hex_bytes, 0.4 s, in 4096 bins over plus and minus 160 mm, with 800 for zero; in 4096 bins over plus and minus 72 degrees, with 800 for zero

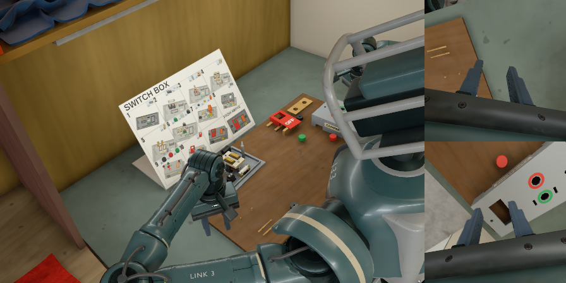R 355 817 1061, 0 100 0, -36 0 93, 42. L -85 814 639, 0 100 0, -96 0 -28, 39. Base. Camera 957, -8 64 76, 99 12 0

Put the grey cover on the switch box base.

57771494A8057FA5CB9EE800800800800800800A56800800800
